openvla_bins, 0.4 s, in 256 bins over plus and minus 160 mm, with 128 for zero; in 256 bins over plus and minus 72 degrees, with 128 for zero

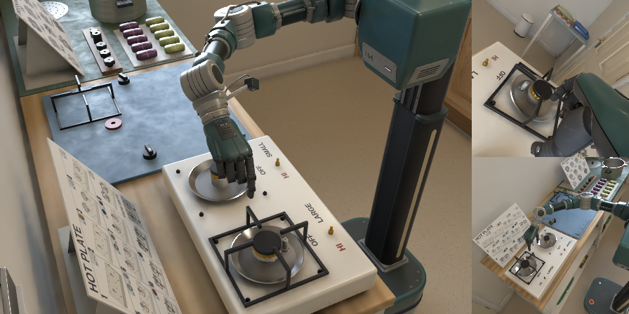R 12 53 1053, 11 86 49, 42 41 -81, 47, tips 15 4 124, 14 89 125, 6 43 74, -10 40 66, -21 39 59. Base. Camera 1767, -2 -76 -65

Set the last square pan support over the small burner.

104 111 156 128 137 136 125 128 128 128 128 128 128 128 128 128 128 128 128 128 128 128 128 128 128
